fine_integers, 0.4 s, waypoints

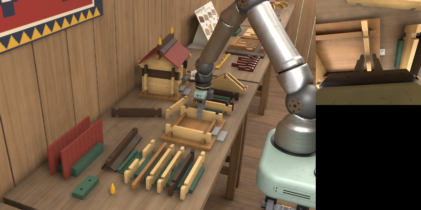R 439 -230 46, 0 1 -100, -1 -100 -1, 24. Base. Camera 78 1155 787, 34 -83 -45, -92 -38 1
43908,-22984,4564,-31351,167,39,2437,0,0,0

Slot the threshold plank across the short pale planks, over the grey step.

44232,-22037,9396,-31350,-521,31,2436,0,0,0
